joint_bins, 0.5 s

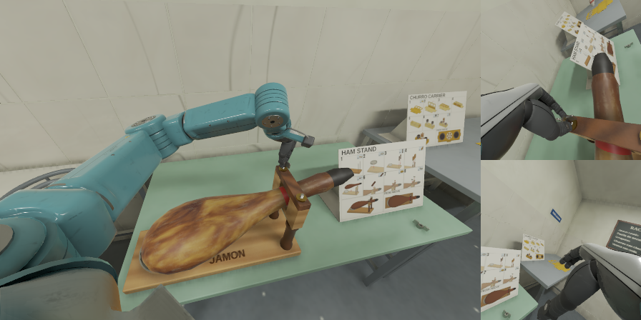R joints 40 19 17 123 18 -86 19, 566 -378 385, 63 11 -77, 74 -37 56, 90, tips 15 -6 124, 21 99 125, 4 99 125. L joints 89 39 -69 108 56 -90 62, 547 156 307, 0 -1 -100, -100 2 0, 3, tips 16 -35 124, 16 -61 125, 6 -45 62. Torso joints 306. Base. Head 33 37. Camera 141 48 615, 66 44 -60, 55 -83 0

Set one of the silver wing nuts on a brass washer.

128 128 128 128 128 128 128 239 128 128 128 128 128 128 128 128 128 126 128 127 128 126 129 128 0 128 133 130 127 124 130 128 128 128 128 128 128 128 128 128
